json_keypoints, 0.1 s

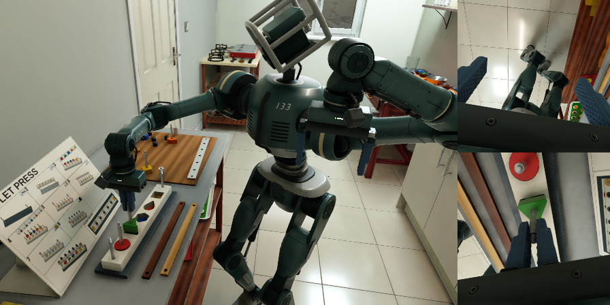R 559 -143 140, 0 1 -100, 59 -81 0, 9. L 336 351 424, 0 0 -100, 50 -86 0, 110. Base. Camera 874 621 740, -61 -64 -47, -74 68 3
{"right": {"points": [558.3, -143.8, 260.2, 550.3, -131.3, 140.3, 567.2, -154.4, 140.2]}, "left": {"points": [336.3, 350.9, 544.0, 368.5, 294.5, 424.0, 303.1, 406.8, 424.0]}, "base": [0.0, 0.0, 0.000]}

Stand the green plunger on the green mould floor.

{"right": {"points": [557.4, -144.4, 258.2, 551.9, -135.3, 138.3, 563.6, -151.5, 138.2]}, "left": {"points": [336.1, 351.0, 544.2, 368.3, 294.6, 424.2, 302.9, 406.9, 424.2]}, "base": [-0.1, 0.0, 0.000]}
